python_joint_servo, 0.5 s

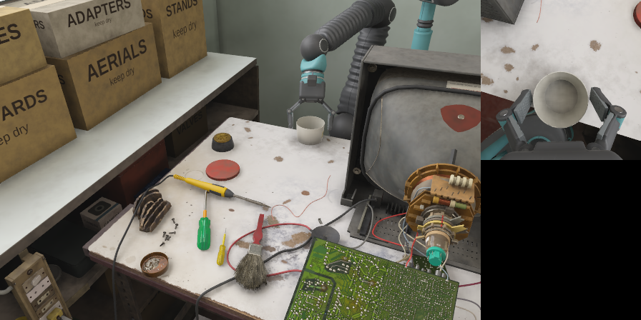R joints -28 -25 124 24 54 136, 337 235 36, 26 51 -82, 89 -45 1, 96. Torso joints 155. Camera 816 1110 591, -24 -80 -55, -95 32 -4
arm.servo_j([-0.495, -0.436, 2.167, 0.411, 0.934, 2.367])
arm.gripper.move(0.096)
torso.move(0.155)

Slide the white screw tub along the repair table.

arm.servo_j([-0.503, -0.436, 2.156, 0.405, 0.941, 2.381])
arm.gripper.move(0.077)
